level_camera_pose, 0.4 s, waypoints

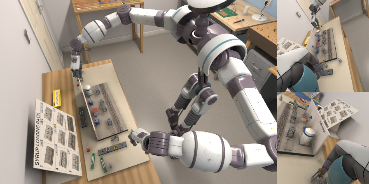R -479 1008 1101, 0 100 -6, -15 -6 -99, 0, tips 21 43 153, 24 73 154, 8 54 90. L 10 877 434, 0 100 0, 68 0 -73, 51, tips 22 -22 153, 30 -93 155, 6 -94 155. Base. Camera 1958, -1 74 68, 100 1 0
R380752525500600494485494401000t500500500i500500500m500500500 L502719358500600500568500427051t500500500i500500500m500500500 B500500500

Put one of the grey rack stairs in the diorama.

R380750525500600494485494401001t501505499i500496499m500500495 Lt500501500
